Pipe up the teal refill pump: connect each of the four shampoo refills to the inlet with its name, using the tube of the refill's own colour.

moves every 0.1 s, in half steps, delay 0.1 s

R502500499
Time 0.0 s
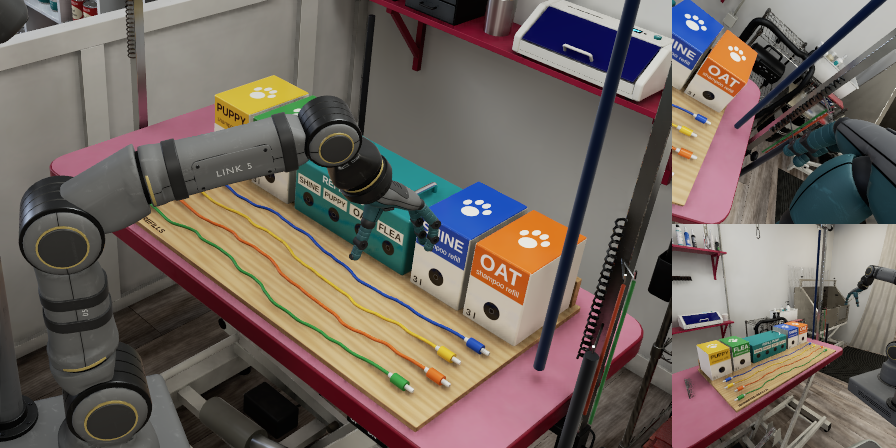C534 R528671497500600500592500540081t513490603i518589604m503590605e434649466

B501504504
B505513513
B509526527
B514539540
B517550551
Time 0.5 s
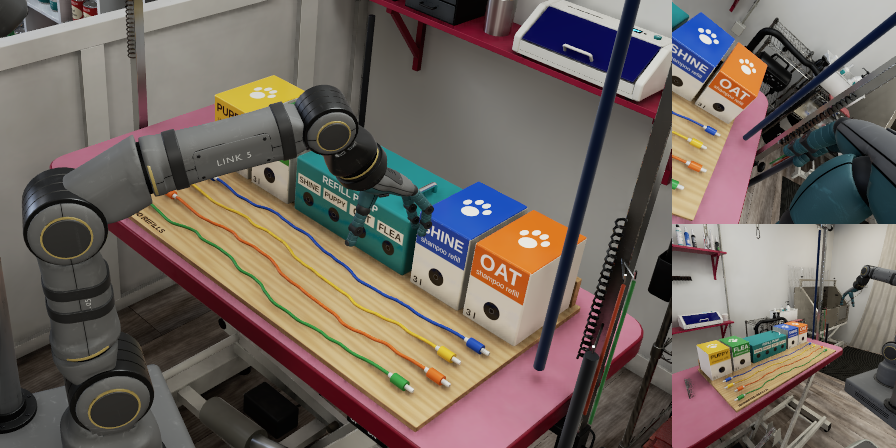C534 R526671509500600500590500544081t513490603i518589604m503590605e433649471

B519557559
B519562564
B519563565
B519560562
B518554556
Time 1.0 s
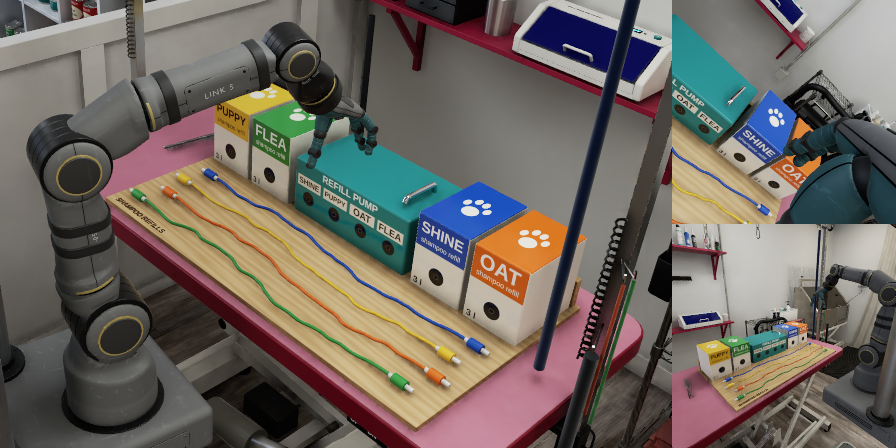C534 R509671561500600500578500562081t513490603i518589604m503590605e427649502

B515545547
B511534535
B507521522
hold
hold
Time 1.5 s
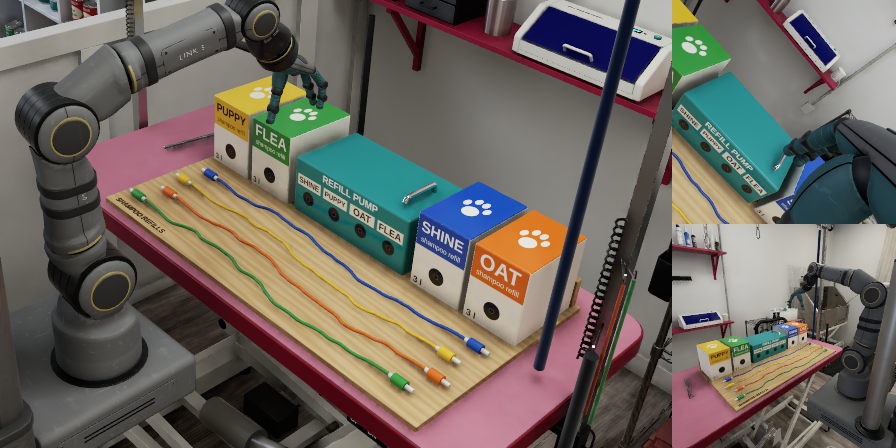C534 R493671590500600500569500572081t513490603i518589604m503590605e419649523

hold
hold
hold
hold
hold
R515512495497500499500t500504501i500497501m500496500
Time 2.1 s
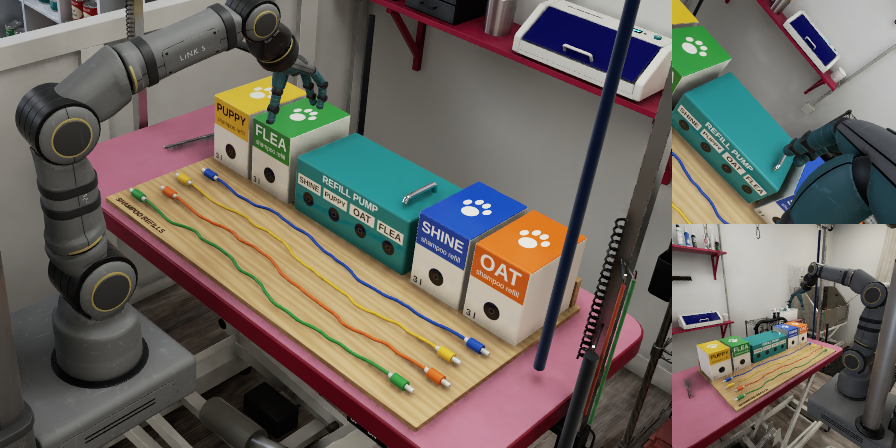C534 R493671589500600500569500572081t513490603i518589604m503590605e418649524

R532526488494500501500t500509501i500491501m500491500
R558548478489500501500t500511501i500489501m500488500
R577564470487500500500t500513500i500488500m500488500
R592578465483500497500t500511500i500490500m500488500
R596582463481500498500t500511500i500489500m500488500
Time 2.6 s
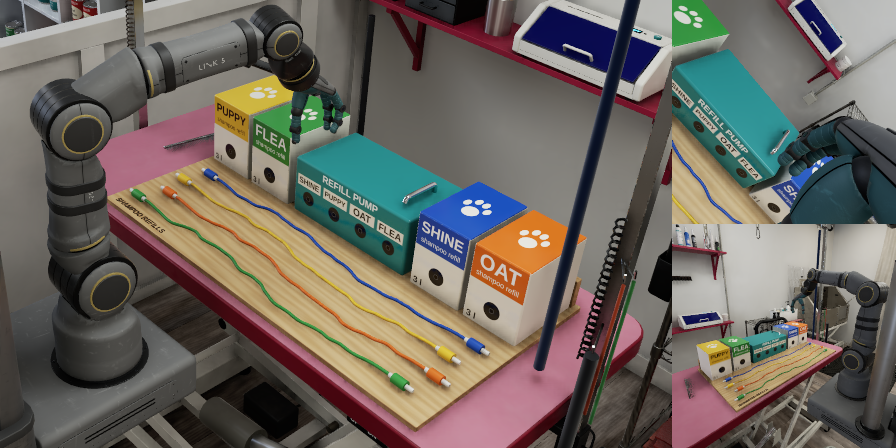C534 R504680585500600493569505572059t513504605i518575606m503575605e422648526

R597584462479500497500t500506500i500489500m500489500
R599584462479500497500t500505500i500496500m500495500
R599584462480500496500t500504500i500496500m500497500
R597584462482498496500
R597584461489500492500t500500499
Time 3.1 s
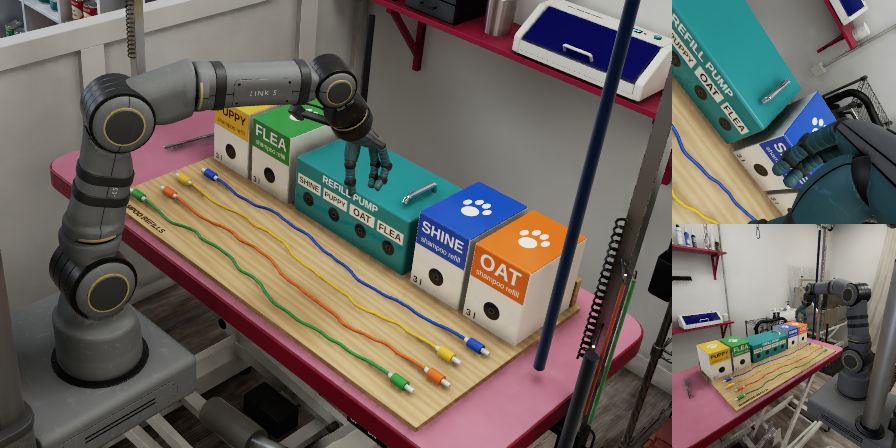C534 R526698576502598478569515571038t513513605i518564606m504564605e435649535

R596582459494500487500t500509499i500493499m500496499
R596582459499500485500t500502500i500500499m500499500
R596582459500500482500i500502500
R596584459502500481500
R594584460502500481500m500501500
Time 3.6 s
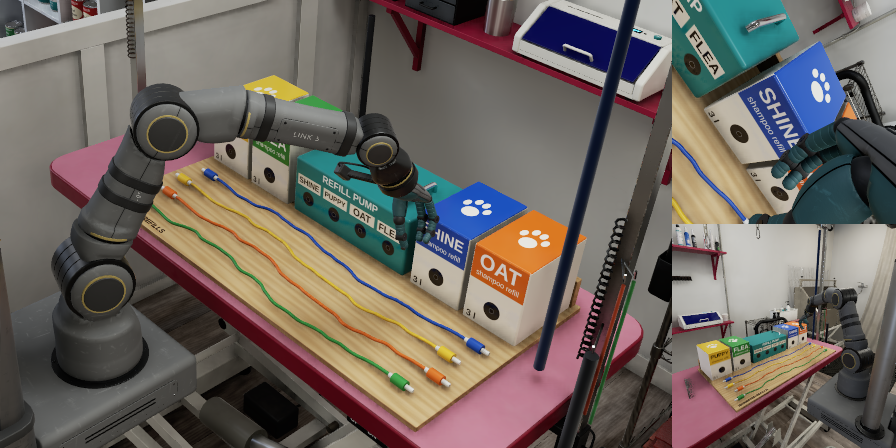C534 R548717567511596474570511570033t513517604i518562605m504562605e450655541

R594584460501500479500
R594582460503500479500
R586584462503500479500
R576584464502500481500
R555574475501500484500
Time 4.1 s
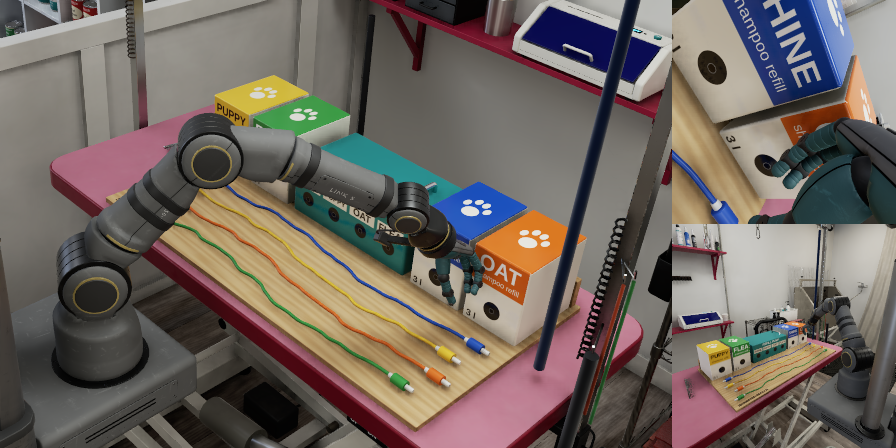C534 R569736558525594475571500570034t513516604i518563605m504563605e466664540

R533556486501500488500
R513530496
hold
hold
hold
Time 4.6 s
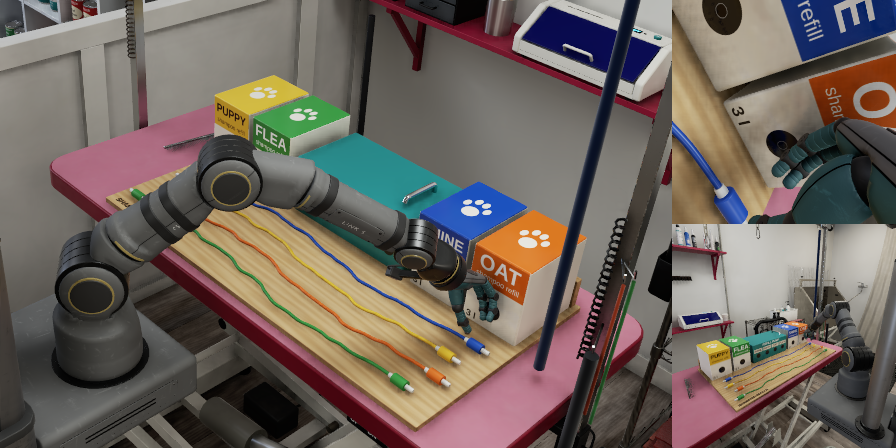C534 R575746555531592475571495570034t513516604i518563605m504563605e473671537

R500500500
R500500500
R500510500t500501500i500499500
R502526499t500506499i500496499m500498499
R504542498502500499500t500502500i500497500m500498500
R505550497t500504500i500497500
R506546495t501508498i500495499m500497499
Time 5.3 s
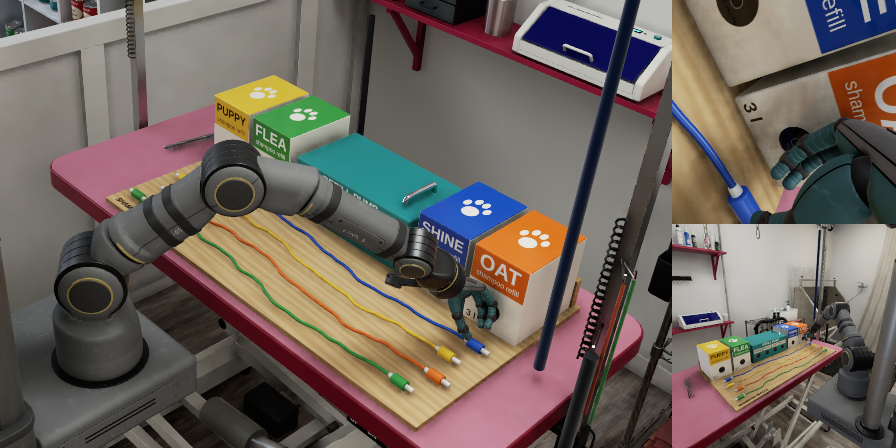C534 R575751555531592476571495570029t513519604i518560605m504561605e474672536

R506540495t500503500i500496500m500496500
R504528496t500502500i500496500m500496500
R504516498t499500501m500497501
Rt500502501i500496501m500496501
Ri500496500m500495500
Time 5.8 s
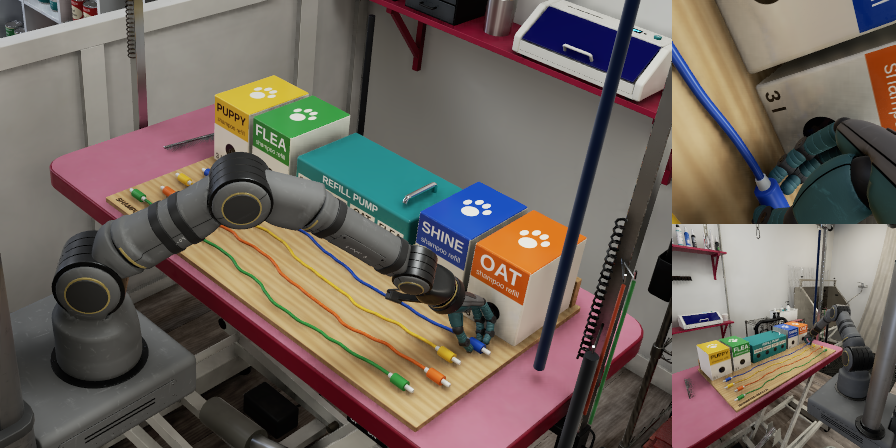C534 R576757555531592476571494570020t513524604i518555605m504556605e477676534

Rt500504500i500494500m500494500
R503510496t500505500i500493500m500494500
R503508496t500502500i500492499m500497500
R500508496498502501500i500491499m500500499
R500500496498500501500t500501499i500490499
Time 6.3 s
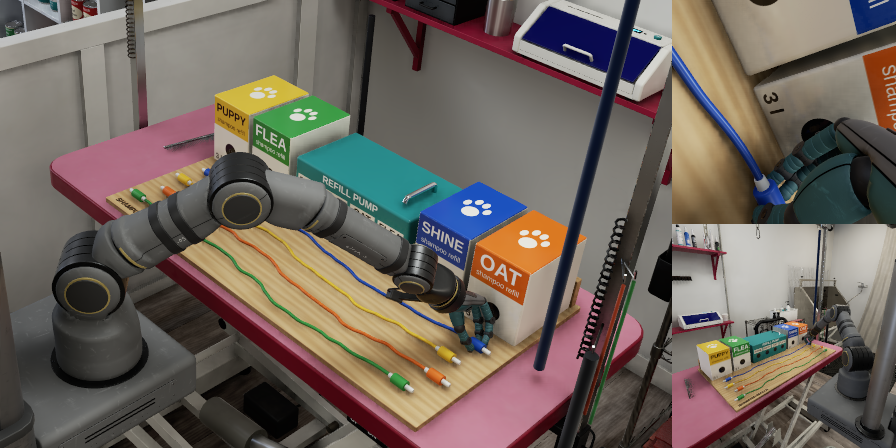C534 R576756555532592477571493570015t513524605i518552607m504551606e477676533

R499486494496496502500t500504499m500498499
R496474496492486502500t501512497i500490496m500495499
R488462499487476500500t502519494i499489494m500494498
R478464504484466499500i499490495
R465470506482460500500t502517495
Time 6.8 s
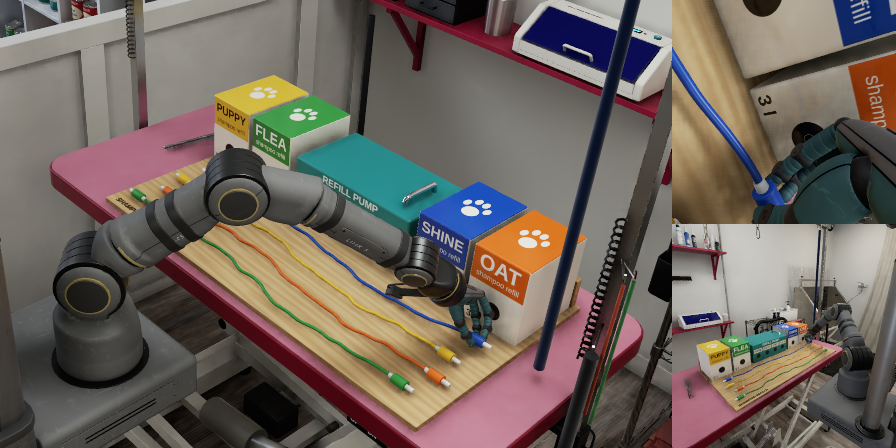C534 R575752554534591474564498577012t513524605i518549606m503549605e476674533

R459474507480458501500
R453478508480456501500
R451480509480456501500
R451482509480456501500
R453482513480458501500t502517495i499488496
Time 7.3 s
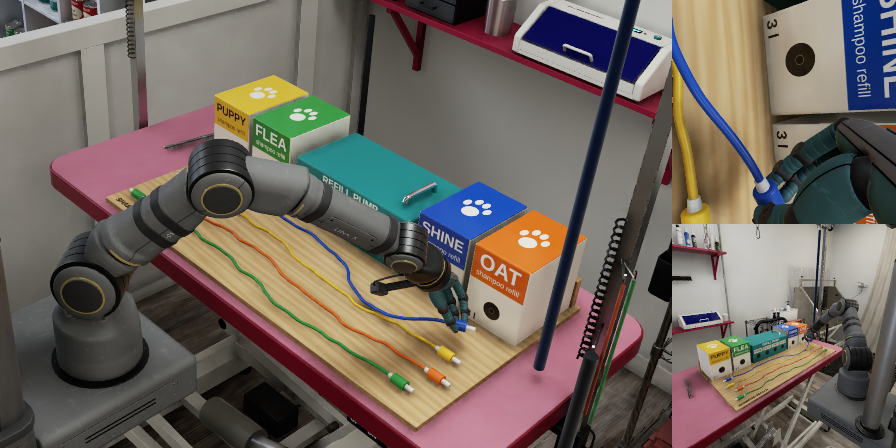C534 R566746556543587474535511593012t513525605i518549606m503549605e471668528

R456484515480458501500t502516495i499489496
R460486518480458501500
R461490520480458501500
R463492525480458501500
R466496530480458501500
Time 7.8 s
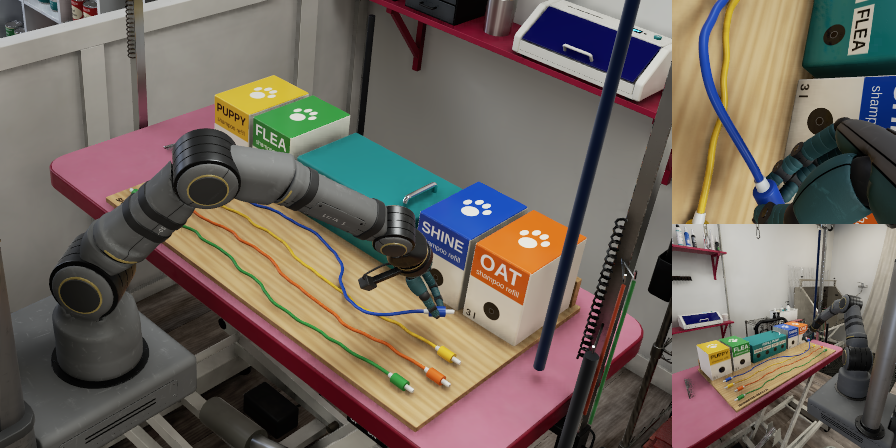C534 R556743559551583476504526597012t513525605i518549606m503549605e466664526

R471498537480458501500
R474502542480458501500
R479504544480458501500
R482506545480458501500
R488508544480458501500
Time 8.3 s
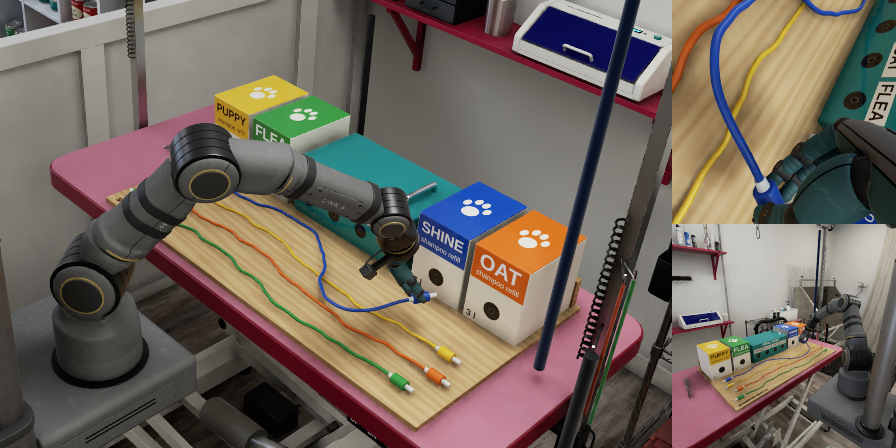C534 R550743568558579482473540587012t513525605i518549606m503549605e465663529

R495512543480458501500
R502516539480458501500
R509520536482458500500
R512520528485464501500
R513518521488474499500
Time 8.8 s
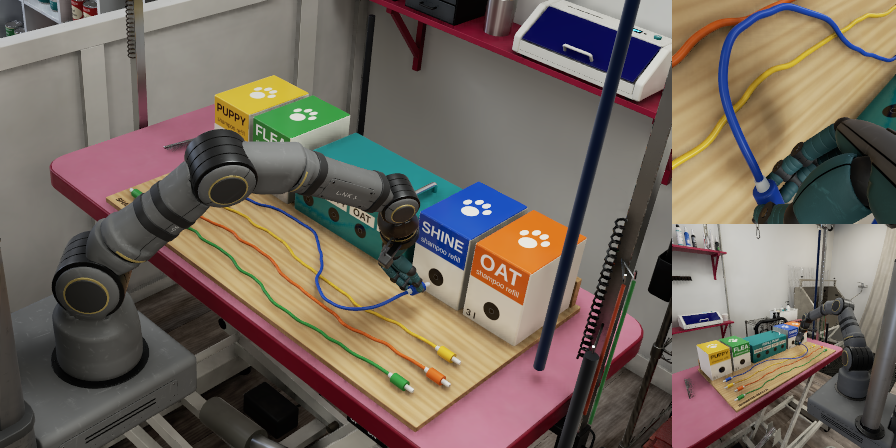C534 R550746577563577490447552567012t513525605i518549606m503549605e470667534

R510510511493484499500
R505504506
hold
hold
hold
R505500506501500497500
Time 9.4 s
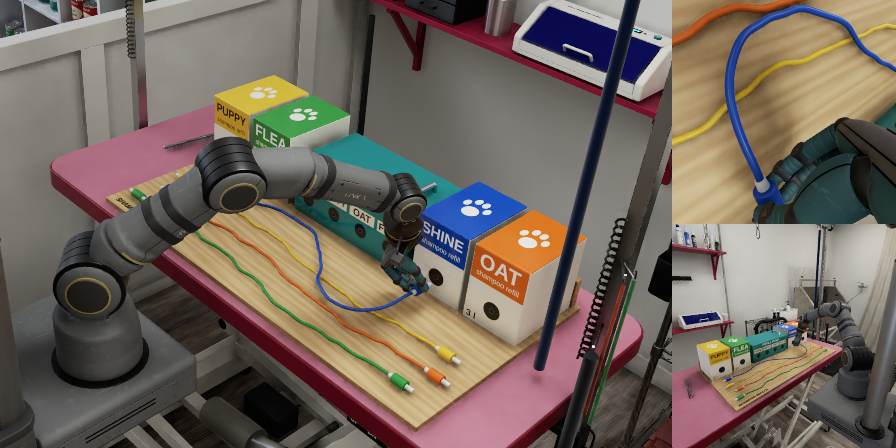C534 R552748580564577493441554559012t513525605i518549606m503549605e474671536

R512500514504498496500
R514500520506498495500
R514498520
R515498517503500496500
R514500515
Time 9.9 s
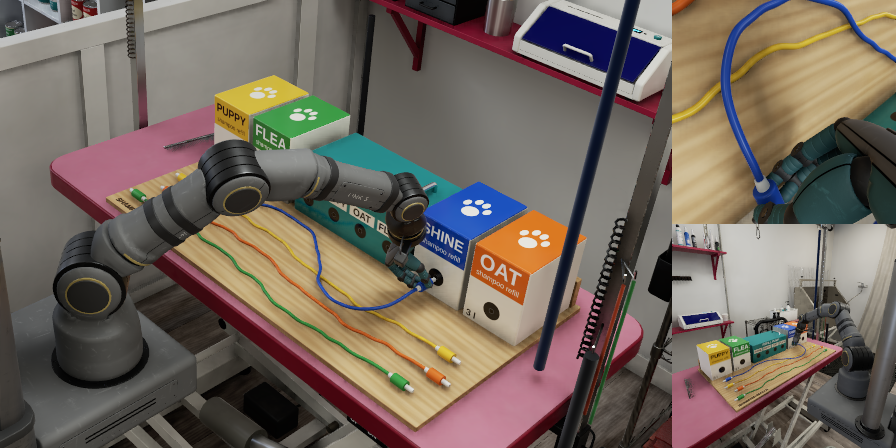C534 R554748583566575496442554560012t513525605i518549606m503549605e475673536

R513500513
R513500513
Rt500518495i499487495m500495498
Rt499519494i498485494m501494498
Rt499521493i498484494
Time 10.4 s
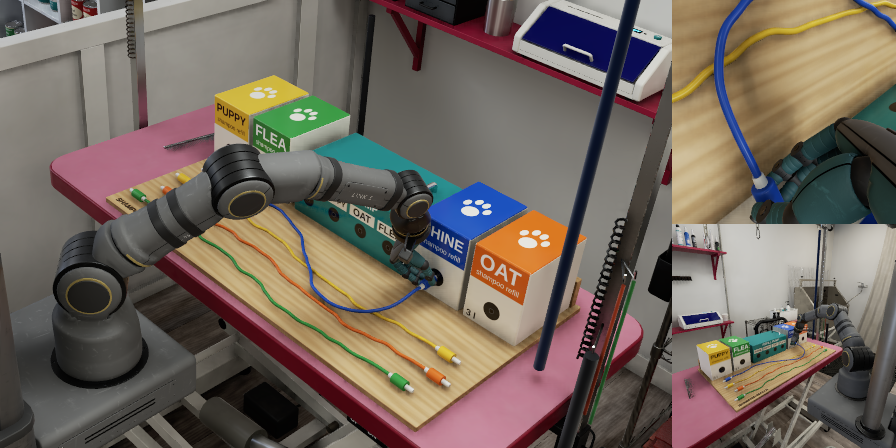C534 R556748585566575496442555560012t515525605i519550606m503549604e476675538

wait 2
R508500507t499511497i500492497m500497499
R509500509t499500500i499500500m499500500
Rt500499500i499501500m500501500
R505502502t499498500i499501500m500502500
R490504485497500504500i500502500m500502500
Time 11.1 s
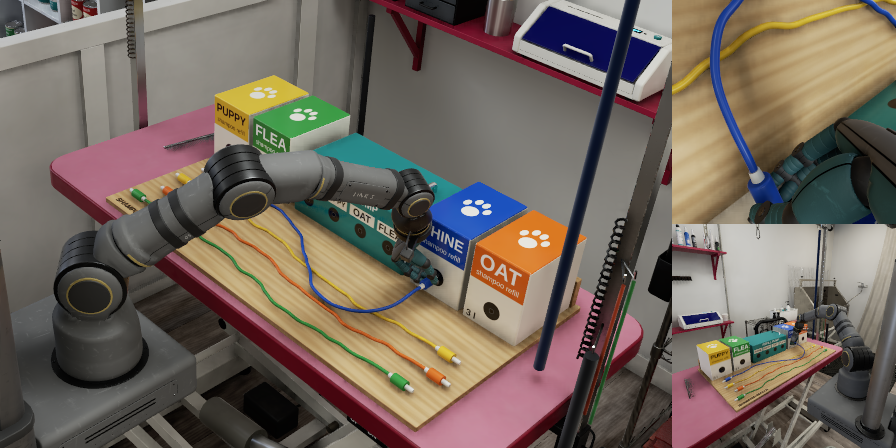C534 R557748586566575496442555561015t516523605i517551607m504550605e477676539

R475504468496502504500t500498500i500503500m500503500
R466504459494502505500t499496499i500507499m500506500
R467500461494502505500t498497499
R479500475t498500499i501503499
R490500489497500504500t498505500i501494499m499497500
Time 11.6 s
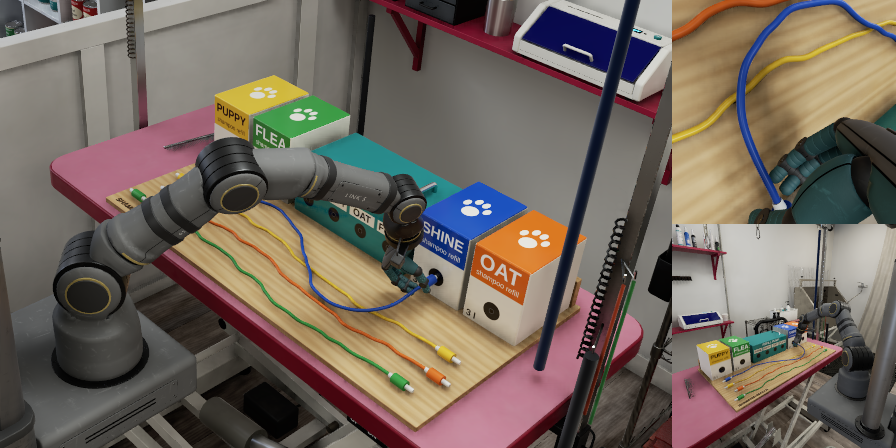C534 R552749579564577493441555559025t514520604i517558606m504556605e474672536

R500502500i500494499
R504500503t500505500i500495500m500496500
R504500503t500504500i500496500m500496500
R504498503t500504500i500496500m500496500
R505500506t500504500i500495500m500496500
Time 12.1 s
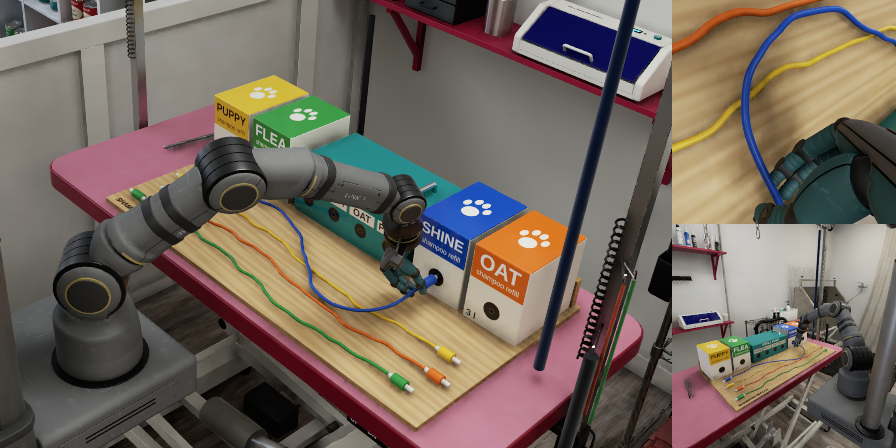C534 R551749579563577492440555559012t513526604i518550605m503551605e474671536

R510500511t500504500i500496500m500496500
R513500513t500504500i500495500m500495500
R517498516t500504500i500495500m500495500
R521498521t500504500i500495500m500495500
R527498522i500494499m499500500
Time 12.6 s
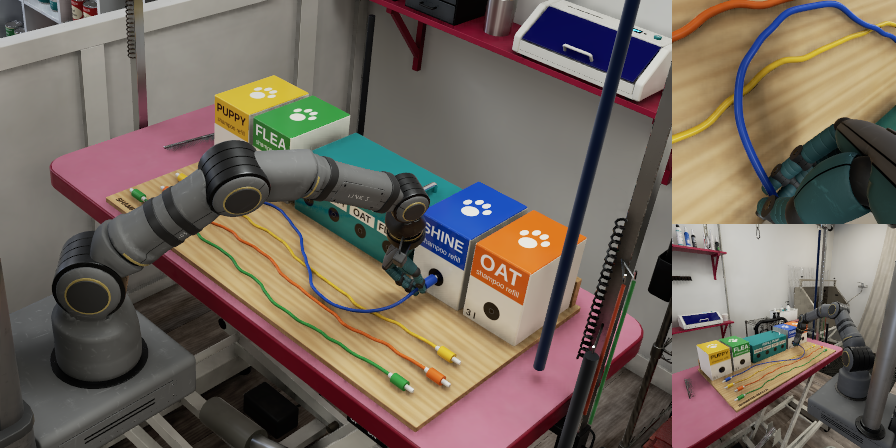C534 R552749580562578492440554558003t513530605i518545606m504547606e475673537

Rt499503499i500497499m500499499
R521500516t500509497i499494498m500496499
Rt500514495i498491497m500495499
Rt501516494i498489495m499494498
Ri499490496
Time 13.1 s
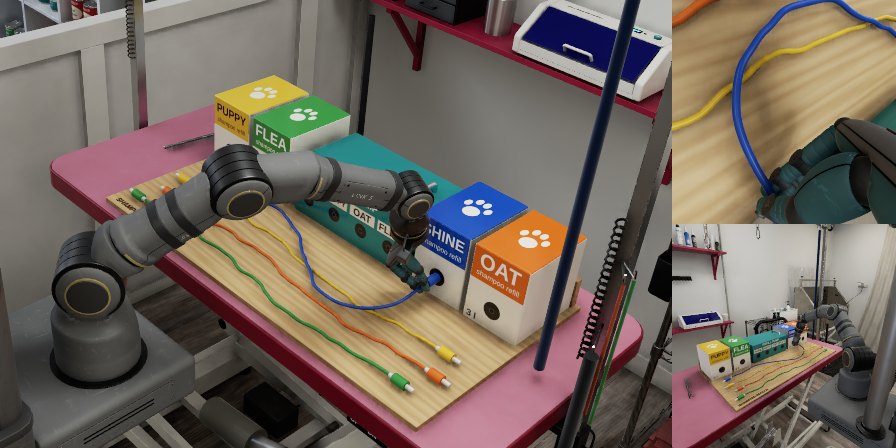C534 R554749582562578492440554558001t514531605i517543606m505546605e476675539

hold
hold
hold
R510500511
R508500507t500509496i499496498m500499499
R504500504t499497499i500510501m499508501
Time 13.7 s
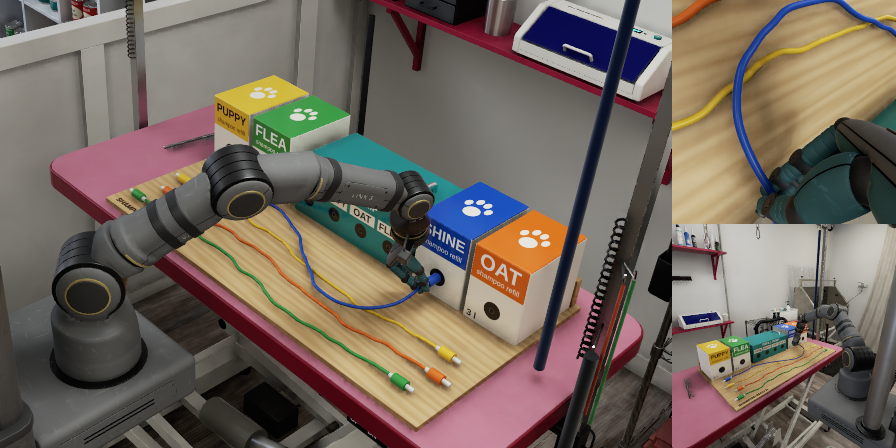C534 R554749581562578492440555558001t514531605i518542605m504546605e476675539

R501498502t499487500i500519501m499511500
R495492503t499485500i500519499m499516501
R485484501t499487500i500513499m500512500
R465472511503506501500t500494500i500505499m500506500
R445462523504512504500t500498500i500502500
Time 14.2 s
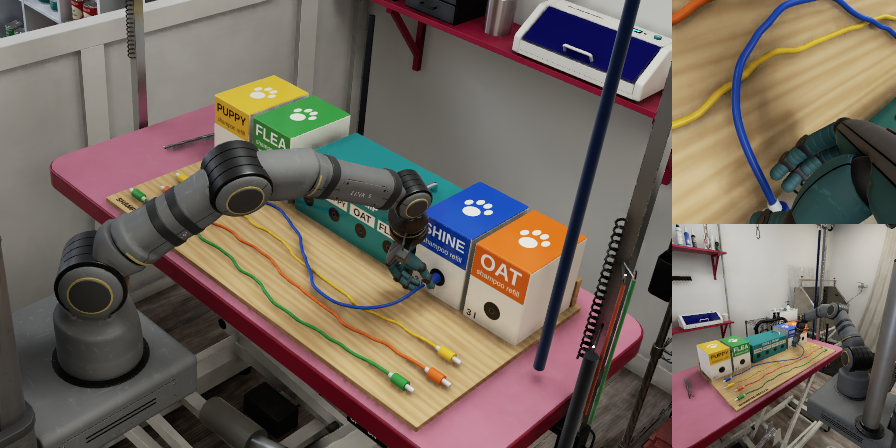C534 R553748582563577492440555559031t513517604i518561605m503561605e475673538

R423466543509522509500
R411474558512530514500t500501500
R403482569514536515500
R401482570514540515500
R399484571514540515500
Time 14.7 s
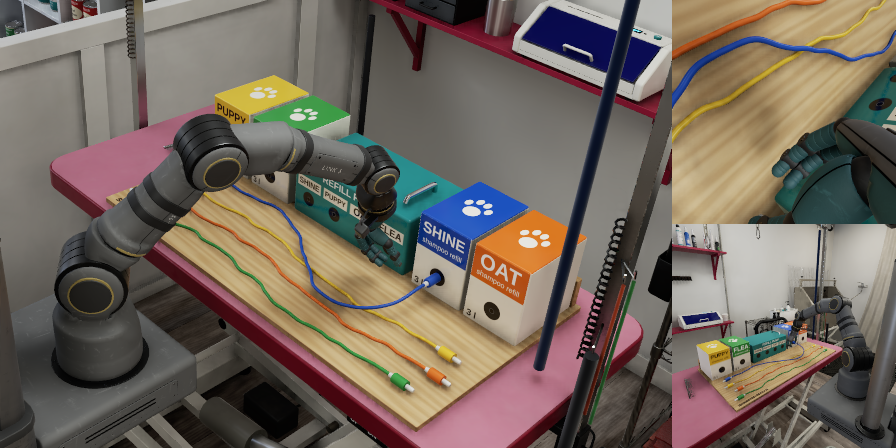C534 R536742591556582487448547572035t513516604i518563605m503563605e465664539

R401484570515538517500
R403486571515538517500
R405486574517538516500
R409488577516538514500
R411490578517538516500
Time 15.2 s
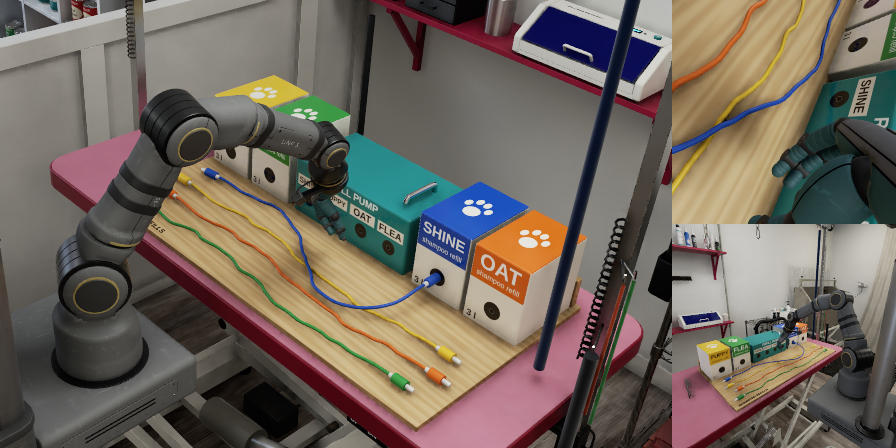C534 R513739607541589482469532589034t513516604i518563605m503563605e454657543

R416494578515538517500
R420496578517536521500
R428496576520534521500
R433498576522532522500
R437500576522532522500
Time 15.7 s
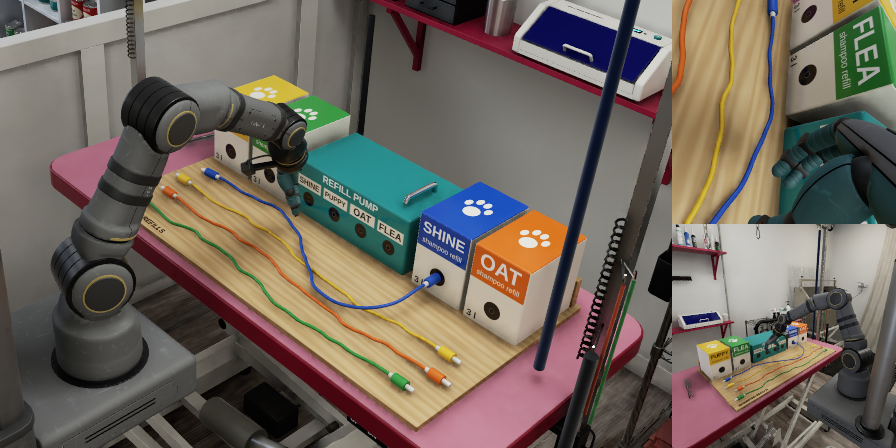C534 R494737624523596485493517598034t513516604i518563605m503563605e447655547

R440502577522530522500
R444504580525530523500
R445506581525530523500
R445508581525530523500
R445508581522530522500
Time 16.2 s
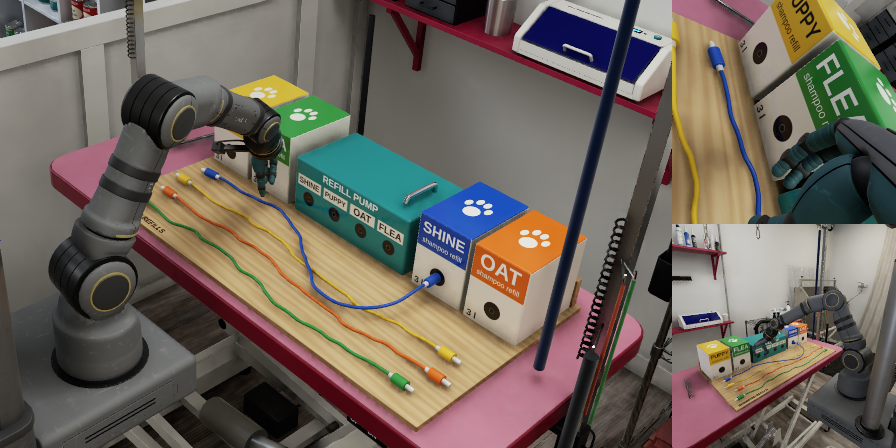C534 R479738643504600499515500599034t513516604i518563605m503563605e446657553

R445508583522530522500
R446508585522530522500
R445510583525530523500
R448512580524530521500
R454520570524530521500
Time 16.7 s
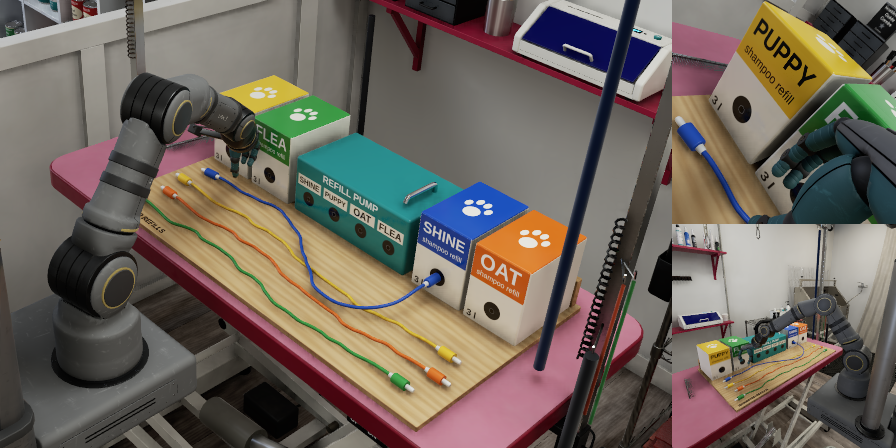C534 R466740662487598517539489591034t513516604i518563605m503563605e443661563

R462532559521528521500
R475538539517522516500
R487536522513516512500
R496522509
hold
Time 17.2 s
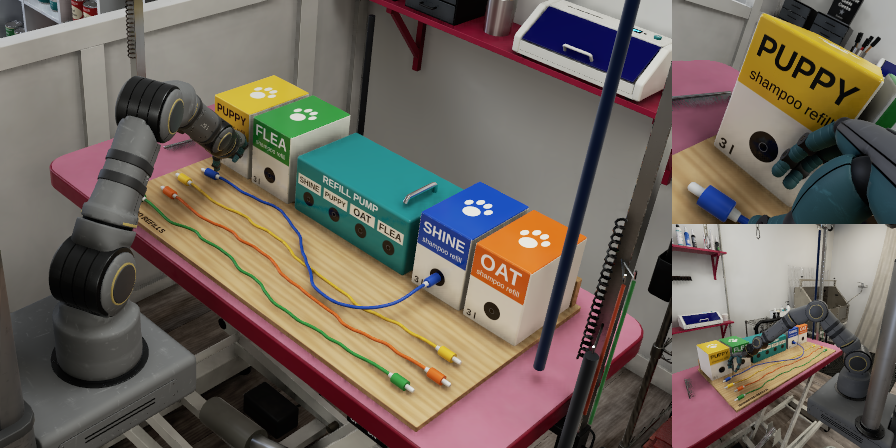C534 R458747675479591535558483580034t513516604i518563605m503562605e440666572

hold
hold
Rm500501501
hold
R504498498
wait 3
R490510507t500502500i500498500m500497499
